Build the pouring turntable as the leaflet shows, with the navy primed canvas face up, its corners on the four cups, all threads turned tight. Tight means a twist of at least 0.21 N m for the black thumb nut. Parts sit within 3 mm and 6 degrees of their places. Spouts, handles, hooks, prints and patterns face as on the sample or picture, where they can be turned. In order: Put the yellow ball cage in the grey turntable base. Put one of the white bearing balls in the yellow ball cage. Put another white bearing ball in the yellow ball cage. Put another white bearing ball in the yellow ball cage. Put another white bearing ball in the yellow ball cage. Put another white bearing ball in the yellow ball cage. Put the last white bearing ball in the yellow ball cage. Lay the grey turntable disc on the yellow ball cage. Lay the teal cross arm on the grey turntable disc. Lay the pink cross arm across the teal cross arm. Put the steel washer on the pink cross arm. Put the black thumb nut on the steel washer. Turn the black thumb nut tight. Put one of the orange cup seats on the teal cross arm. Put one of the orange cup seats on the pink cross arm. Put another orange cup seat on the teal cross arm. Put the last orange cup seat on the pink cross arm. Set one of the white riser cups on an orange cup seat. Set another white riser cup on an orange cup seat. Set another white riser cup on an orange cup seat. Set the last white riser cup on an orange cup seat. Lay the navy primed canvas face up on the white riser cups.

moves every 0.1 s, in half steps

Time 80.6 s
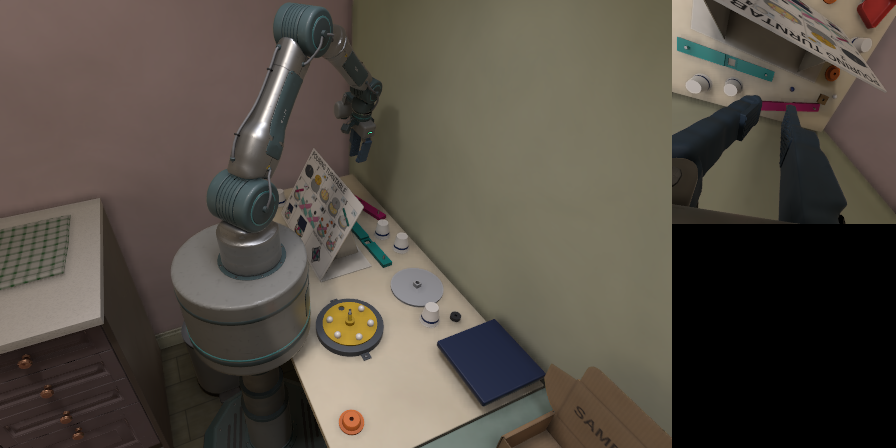C537 R516681587490598516454481587029e481560512

R468534587504540500500
R464536587504540500500
R461536584504540499500
R458536584502538499500
R457534581502538498500
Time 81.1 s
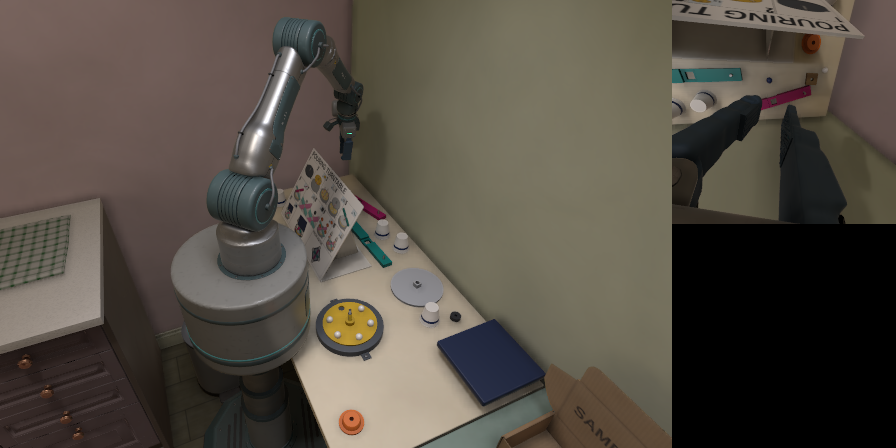C537 R507691610497598519487480597029e478571526

R453534580504540499500
R450534579504540500500
R448534578504540500500
R448534578504540500500
R449536576504540499500
